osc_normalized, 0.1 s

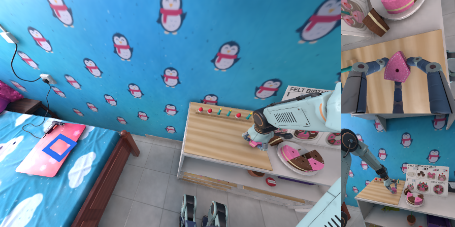R 423 -155 64, 15 -36 -92, -72 60 -35, 45, tips 0 -31 146, 26 15 147, -26 15 147. Base. Camera 58 226 615, 63 14 -77, 21 -98 0

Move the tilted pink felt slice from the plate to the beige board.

[0.001, -0.005, -0.038, 0.012, 0.010, -0.007, 0.58, 0.000, 0.000, 0.000, 0.000, 0.000, 0.000, 0.000, 0.000, 0.000, 0.000, 0.000, 0.000]
